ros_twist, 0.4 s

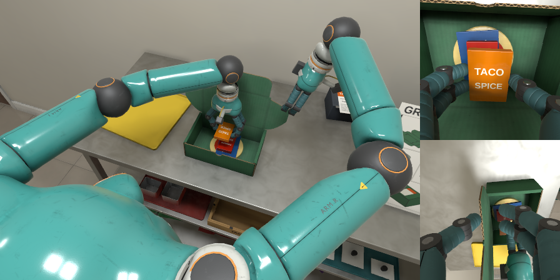R 562 -270 1084, 2 25 -97, -100 4 -1, 21, tips 0 -20 146, 12 19 146, -12 19 147. L 513 -97 958, 0 1 -100, 2 100 1, 46, tips 0 30 146, 12 -33 146, -12 -32 146. Base. Camera -45 -246 1633, 58 21 -79, 34 -94 0

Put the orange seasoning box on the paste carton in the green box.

right_twist: {linear: {x: 0.000, y: 0.000, z: 0.000}, angular: {x: 0.00, y: 0.00, z: 0.00}}
right_gripper: {position: 0.022}
right_thumb: {thumb_x: 0.000, thumb_y: 0.000, thumb_z: 0.000}
right_index: {index_x: 0.000, index_y: 0.000, index_z: 0.000}
right_middle: {middle_x: 0.000, middle_y: 0.000, middle_z: 0.000}
left_twist: {linear: {x: 0.001, y: -0.020, z: -0.096}, angular: {x: -0.01, y: 0.00, z: 0.01}}
left_gripper: {position: 0.031}
left_thumb: {thumb_x: 0.000, thumb_y: 0.012, thumb_z: 0.003}
left_index: {index_x: 0.000, index_y: -0.010, index_z: 0.002}
left_middle: {middle_x: 0.000, middle_y: -0.013, middle_z: 0.002}
cmd_vel: {linear: {x: 0.000, y: 0.000}, angular: {z: 0.000}}
